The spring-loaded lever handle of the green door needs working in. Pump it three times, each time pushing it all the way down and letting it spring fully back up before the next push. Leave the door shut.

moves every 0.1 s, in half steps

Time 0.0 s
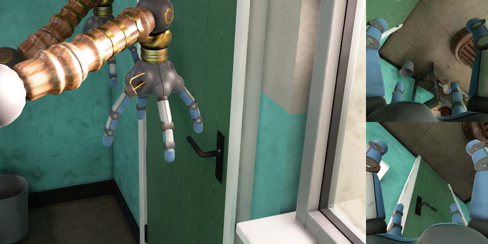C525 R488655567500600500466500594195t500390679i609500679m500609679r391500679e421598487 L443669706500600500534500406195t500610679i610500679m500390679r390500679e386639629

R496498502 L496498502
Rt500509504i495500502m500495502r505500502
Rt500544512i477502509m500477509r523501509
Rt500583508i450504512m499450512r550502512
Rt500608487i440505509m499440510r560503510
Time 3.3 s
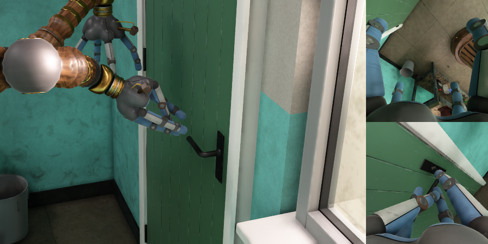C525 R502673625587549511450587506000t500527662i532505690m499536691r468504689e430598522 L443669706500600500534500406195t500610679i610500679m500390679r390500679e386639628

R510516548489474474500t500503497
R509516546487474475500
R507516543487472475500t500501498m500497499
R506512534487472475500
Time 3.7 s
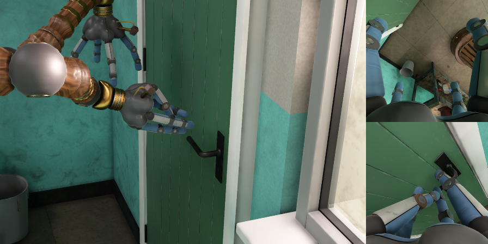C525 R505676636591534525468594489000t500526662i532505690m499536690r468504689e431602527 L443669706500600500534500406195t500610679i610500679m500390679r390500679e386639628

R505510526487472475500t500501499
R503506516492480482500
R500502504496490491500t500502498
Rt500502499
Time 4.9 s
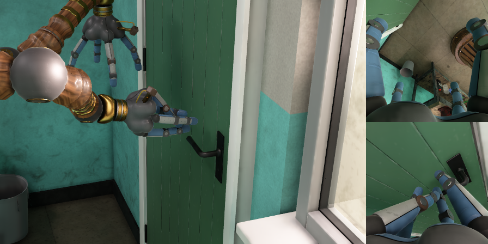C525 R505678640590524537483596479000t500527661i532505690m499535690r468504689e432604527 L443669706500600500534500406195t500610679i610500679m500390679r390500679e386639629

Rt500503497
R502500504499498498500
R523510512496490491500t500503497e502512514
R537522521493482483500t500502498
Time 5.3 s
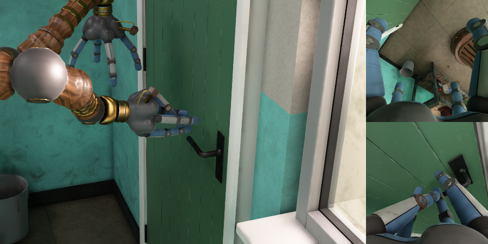C525 R508678641589521539487597478000t500527661i532505690m499535690r468504689e432605528 L443669706500600500534500406195t500610679i610500679m500390679r390500679e386639629

R529528522490480481500m500498500
R509534520490480482500t500501499 L498500501
R496552517e499574498
R497572508498496496500m500496499e496598495
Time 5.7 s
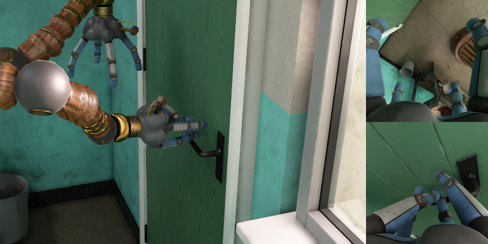C525 R512686646586514549501596471000t500526662i532505690m500534690r468504689e432615529 L443669706500600500534500406195t500610679i610500679m500390679r390500679e386639628

R501584493t500501499e494588501
R510582483t500503496
R515566478t500503496m500502500
R517546478t500504495m501504500
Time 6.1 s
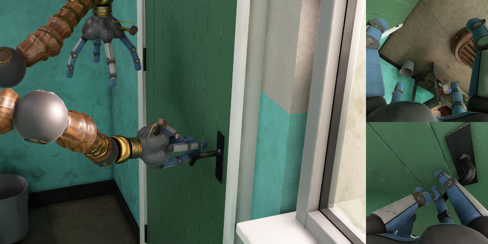C525 R512700645586514550501596471000t500525663i532505690m498530689r468504689e431629529 L442669706500600500534500406195t500610679i610500679m500390679r390500679e386639629

R512524482t500507493
R512520482t500504496m504507500 L500500500
R516518480m505506500 L503500497
Rt500503496m506507501
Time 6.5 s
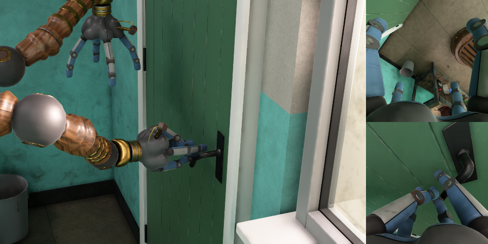C525 R512703644585514550500596472000t500523663i532505690m494526687r468504689e431630528 L442669707500600500534500406195t500610679i610500679m500390679r390500679e386639629

R516510482m507509502 L503500497
R515498494t500503495m508511503
R511478506t500503496
R510446518t500503496m509511503 L498498501
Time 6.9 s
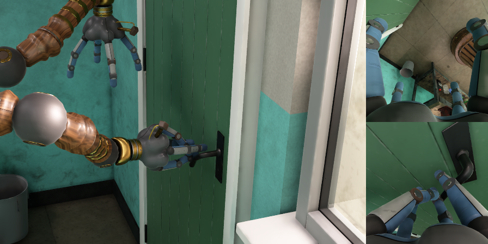C525 R512701645585516550499596471000t500524661i532505690m492529687r468504689e431628528 L443669706500600500534500406195t500610679i610500679m500390679r390500679e386639629

R508420518t500502498m510511503e506446515
R506412504t500502498m511510503e505438502 L494496501
R501422493m512510503e502446490 L494498501
R498444486t500502498m511508502e500464485
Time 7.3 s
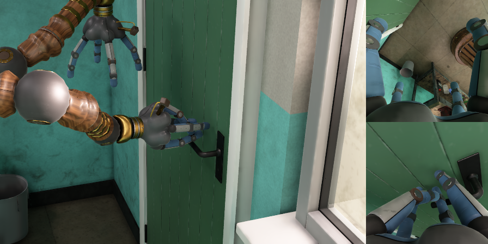C525 R513685647586515550500596471000t500525659i532505690m501534689r468504689e432615528 L443669706500600500534500406195t500610679i610500679m500390679r390500679e386639628

R492468486t500501499m506506502e500482489
R487496495t500501500m496498500e500504496
R485522506t500501500m493495499 L496498502e502496506
R491550510t500502500m493494498 L498498501e501494506
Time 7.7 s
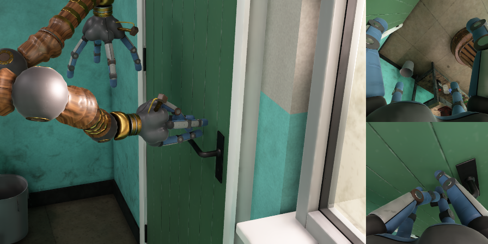C525 R512684645586514550501596471000t500527658i532505690m503537691r468504689e432614526 L443669706500600500534500406195t500610679i610500679m500390679r390500679e386639628

R497570508 Le501494506
R502586495m497500500 L496504502
R510582483t500501499m496503501
R516566476
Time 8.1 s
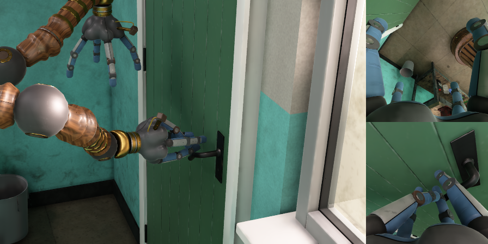C525 R512697646586514550501596471000t500527660i532505690m501531689r468504689e431626529 L442669706500600500534500406195t500610679i610500679m500390679r390500679e386639629

R516546476t500500499m497502500
R515526478m499505500 L498498501
R516520482t500501498 L502500499
R514504492t500501498m501510501
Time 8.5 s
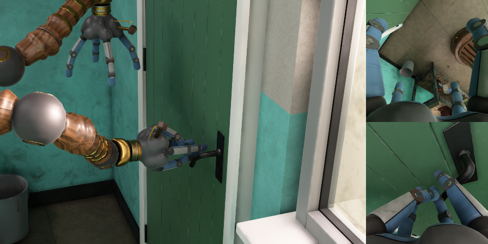C525 R512702645585514550501596472000t500524661i532505690m496527687r468504689e431629529 L442669707500600500534500406195t500610679i610500679m500390679r390500679e386639629

R512482502t500500499m502511502
R509450511t500500498m503512502
R506422519t500500499m505514503
R504412509t500501499m506510503 L492496501
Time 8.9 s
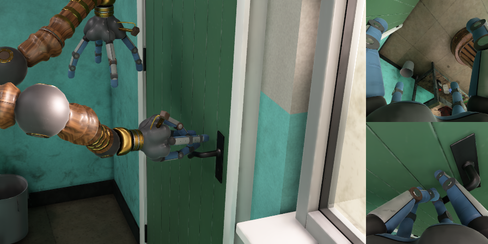C525 R513693647586515549500596471000t500524659i532505690m492530687r468504689e432622529 L444669706500600500534500406195t500610679i610500679m500390679r390500679e386639629

R501420493t500501500m507514504e503444492
R497444484t500502500m508512503
R493470488t500502500m509508502 L496498502
R488496498t500503500m502494499 L496498502
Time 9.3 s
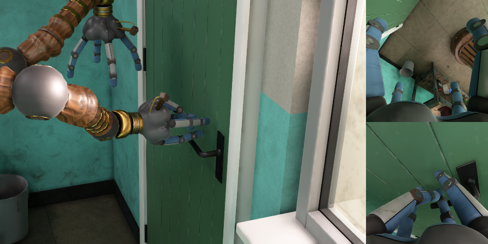C525 R513682645586514550501596471000t500526659i532505690m501543691r468504689e432613526 L443669706500600500534500406195t500610679i610500679m500390679r390500679e386639628

R485520506m498493499
R489550509t500502499m497492499 L498500501
R496572506
R504584494t500498502m498499500
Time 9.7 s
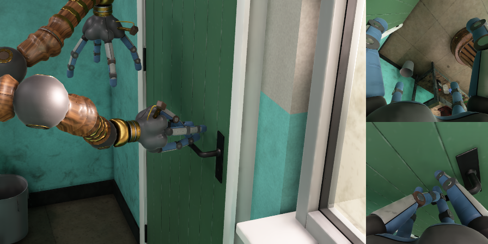C525 R511690646586514550501596471000t500527660i532505690m501532689r468504689e432620528 L443669706500600500534500406195t500610679i610500679m500390679r390500679e386639629

R511582485t500498502 L498500501
R517564478t500498501m498502500
R516544476t500498501m499504500e496530500
R514524481t500499500m500505500 L498500501
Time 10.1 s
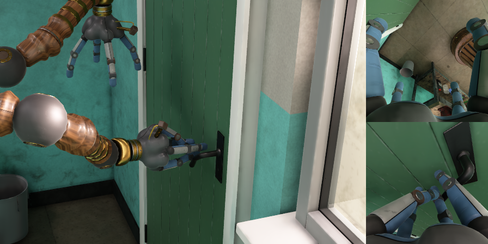C525 R512702644585514550501596471000t500523663i532505690m496527688r468504689e431629529 L442669707500600500534500406195t500610679i610500679m500390679r390500679e386639629

R513520484t500501498m502509501
R514516483t500501498m504511502 L503500497
R516514482t500501498m505512503 L505500496
R515508485t500502497
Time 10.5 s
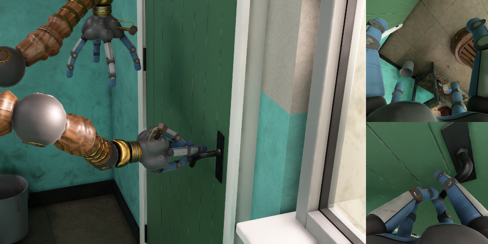C525 R512703644585515550500596472000t500522663i532505690m493525687r468504689e431630528 L442669706500600500534500406195t500610679i610500679m500390679r390500679e386639629

R514494496t500502497m507514504
R512476508
R509444520m509514504
R508420518t500502498
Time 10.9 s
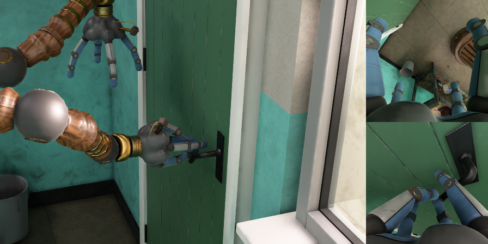C525 R512698646585515550499596471000t500523661i532505690m491531689r468504689e431626529 L443669706500600500534500406195t500610679i610500679m500390679r390500679e386639629

R509412505t500502498m511509502e504440500 L496498500
R502420488t500502498m512508502
R483438481t500502499m511507501 L496498500
R464456476t500503499m504502500
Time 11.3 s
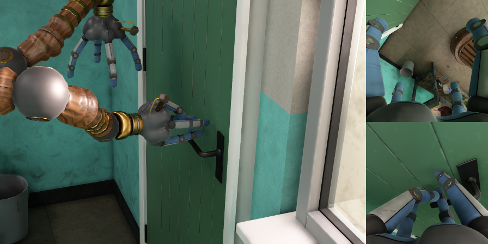C525 R512682645586514550501596471000t500525659i532505690m505540691r468504689e432613526 L443669706500600500534500406195t500610679i610500679m500390679r390500679e386639628

R439462474m496496499
R419464469t500503499m493495499 L498498501
R410468469e494474466
R414468472e494474470
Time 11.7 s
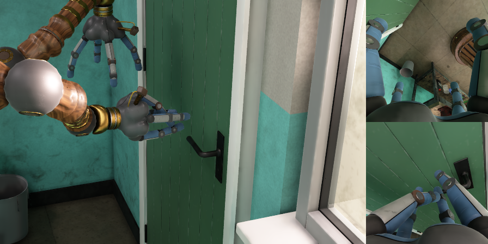C525 R497675638586514550501596471000t500527659i532505690m501536690r468504689e431606517 L443669706500600500534500406195t500610679i610500679m500390679r390500679e386639629

R420472475e494482476 L496500502
R434476478e496488485
R460486489
L496500502
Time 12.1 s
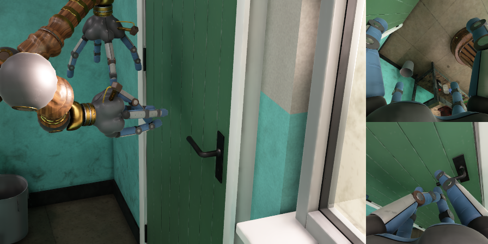C525 R483670634586514550501596471000t500528659i532505690m501536690r468504689e429602513 L443669706500600500534500406195t500610679i610500679m500390679r390500679e386639629

hold
hold
hold
hold
hold
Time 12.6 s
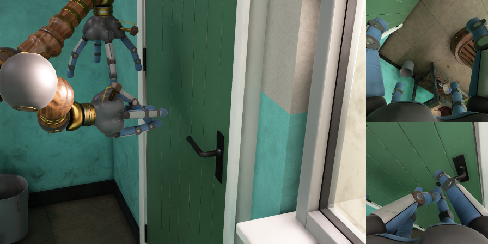C525 R483670634586514550501596471000t500528659i532505690m501536690r468504689e430602513 L443669706500600500534500406195t500610679i610500679m500390679r390500679e386639629

hold
Rm498497500
hold
L496498502
Rt500501499m499495499
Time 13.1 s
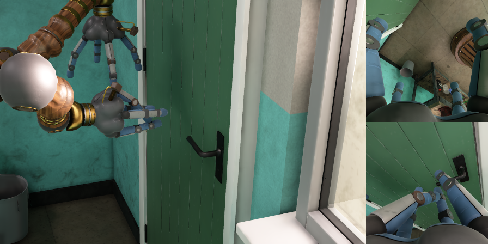C525 R483670634586514550501596471000t500527659i532505690m500538691r468504689e430602513 L443669706500600500534500406195t500610679i610500679m500390679r390500679e386639629

Rt500501499
hold
Rm499496499
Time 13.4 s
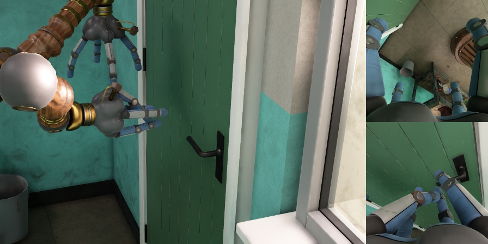C525 R483670634586514550501596471000t500527659i532505690m500537691r468504689e430602513 L443669706500600500534500406195t500610679i610500679m500390679r390500679e386639629

hold
Rm499499499
Rm499498499
Rm499497499
Rm499499500
hold
hold
Rm499498500
Rm499497500
Rm499496499
Rt500501499
Rt500501499m499497499
Rm499497500
hold
Rm499496499
Rm499499500
Rt500501499
Rm499498499
Rm499494498
hold
hold
Rm499499500
hold
Rt500501499
Rm499497500
hold
Rm499496499
Rm500497499
hold
Rm500497499
hold
Rm499497500
Rm499498500
hold
hold
Rm500496499
hold
hold
hold
hold
hold
hold
hold
hold
hold
Rm499498499
hold
hold
Rm500499500
hold
hold
Rm499499500
hold
Rm499498500
Rt500501500m500497500
hold
Rm500495499
Rm500497499
hold
Rm500496499
hold
hold
hold
hold
hold
hold
hold
hold
hold
hold
Rt500500499m500497499
hold
hold
Rm499499500
hold
hold
Rt500501500m500498500
hold
Rm500497500
Rm500495499
Rm500496499
Rm500495499
Rt500500499
hold
Rm500496499
Rm500497499
hold
Rm500497499
hold
Rm500498500
Rm500499500
hold
Rt500501499m500497499
hold
hold
Rm500499500
hold
hold
hold
Rt500502499m500497500
hold
Rt500502500m500495499
Rt500501499m500495499
Rt500500499
Rt500500499m500496499
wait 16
Rt500500499
hold
Rm500498499
Rt500501499
Rt500501500
hold
Rt500501500m500501501
hold
Rm500499500
Rm500495499
done
